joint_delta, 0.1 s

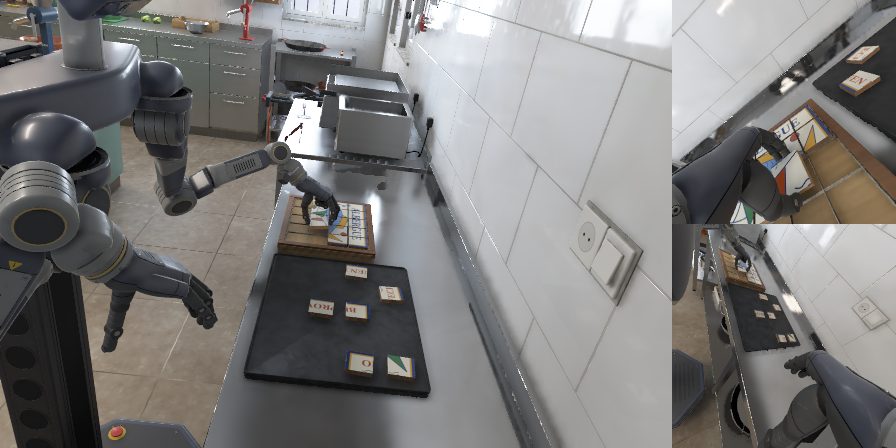R joints 102 61 -37 127 112 -114 -17, 243 -317 274, 0 0 -100, 74 67 0, 96, tips 15 -12 123, 21 106 124, 4 106 125, -13 107 122, -28 104 102. L joints 93 35 -58 87 55 -67 -33, 446 498 47, 15 -1 -99, -99 0 -15, 51, tips 15 -12 124, 24 -78 125, 7 -79 125, -10 -43 56, -22 -42 51. Torso joints 590. Base. Camera 434 -831 715, 4 89 -45, 99 2 12

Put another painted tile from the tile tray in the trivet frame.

L505495497508494500499485t501484498i499508499m500508498r500500500l500500500 B500500500
